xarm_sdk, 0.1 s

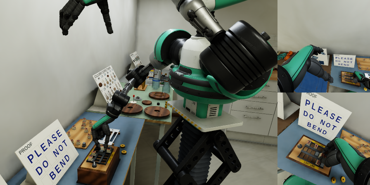R 379 -108 105, -6 34 -94, 85 -47 -23, 4, tips 15 33 124, 16 58 125, 6 45 63, -10 43 56, -22 42 51. L 453 84 596, 0 -35 -94, -100 0 0, 96, tips 15 12 123, 21 -106 124, 4 -106 125, -13 -107 122, -28 -104 102. Base. Camera 524 677 611, -34 -89 -31, -94 34 6
right.set_servo_cartesian([379.0, -107.5, 105.4, -166.4, -15.3, 57.2])
right.set_gripper_position(33)
right.move_thumb(15.2, 33.1, 123.5)
right.move_index(15.8, 58.4, 124.7)
right.move_middle(6.4, 45.1, 62.7)
right.move_ring(-10.0, 43.2, 55.6)
right.move_little(-21.8, 41.7, 51.2)
left.set_servo_cartesian([453.3, 83.6, 595.6, 179.9, -20.4, -90.1])
left.set_gripper_position(850)
left.move_thumb(15.1, 12.0, 123.1)
left.move_index(21.1, -105.7, 124.2)
left.move_middle(4.0, -106.2, 125.3)
left.move_ring(-12.5, -106.9, 121.5)
left.move_little(-28.1, -104.4, 102.2)
base.move(0.0, 0.0, 0.0)

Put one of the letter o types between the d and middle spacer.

right.set_servo_cartesian([380.1, -111.0, 104.5, -167.5, -13.8, 57.5])
right.set_gripper_position(0)
right.move_thumb(16.1, 42.2, 120.9)
right.move_index(16.8, 49.6, 121.8)
right.move_middle(6.4, 45.1, 62.6)
right.move_ring(-10.3, 42.7, 55.6)
right.move_little(-21.4, 41.6, 51.3)
left.set_servo_cartesian([453.1, 83.5, 595.6, 179.9, -20.4, -90.1])
base.move(0.0, -0.1, 0.0)
